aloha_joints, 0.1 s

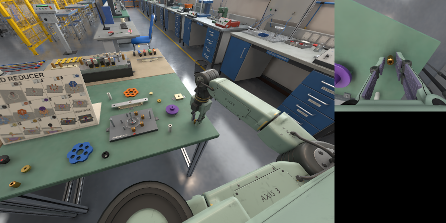R joints 101 96 -84 110 -82 93 84, 555 -329 30, 0 0 -100, -96 -28 0, 28. Torso joints 591. Base. Camera 231 -30 522, 64 -26 -72, -38 -93 0
[1.754, 1.678, -1.472, 1.923, -1.435, 1.627, 1.462, 0.23, 0.591, 0.000, 0.000, 0.000]

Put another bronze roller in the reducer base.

[1.755, 1.674, -1.479, 1.926, -1.442, 1.622, 1.464, 0.07, 0.591, 0.000, 0.000, 0.000]
